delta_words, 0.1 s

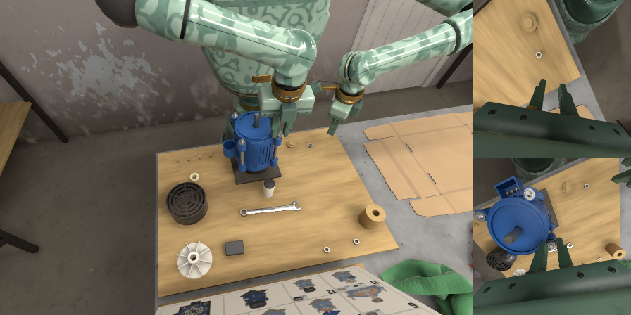R 98 466 415, 0 100 0, 100 0 6, 19. L 287 575 525, 1 100 0, 54 -1 84, 25. Base. Camera 1483, -2 81 59, 100 2 0

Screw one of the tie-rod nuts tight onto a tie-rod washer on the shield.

R left 1 down 2 near 1 tipaway 0 close 19 L near 1 B500500500
